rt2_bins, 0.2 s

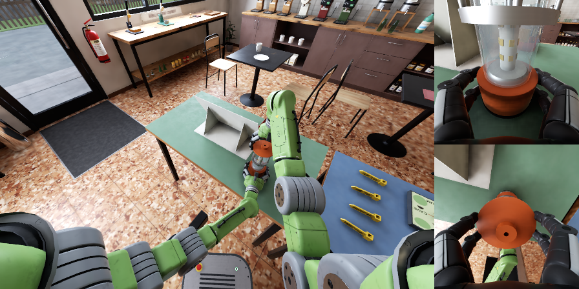R 571 -201 206, 0 0 -100, -32 -95 0, 89, tips 19 -54 146, 18 52 146, -18 53 146, -18 -53 146. L 570 -201 31, 93 -30 -21, -31 -95 0, 83, tips 18 51 146, 18 -48 147, -18 -49 147, -18 51 147. Base. Camera 110 2 769, 65 3 -76, 4 -100 0

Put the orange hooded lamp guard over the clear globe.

0 128 129 111 128 128 128 104 128 128 128 128 128 128 128 128 128 128 128 128 128 128 128 128 128 128 118 128 128 128 128 127 129 128 127 129 128 128 128 128 128 128
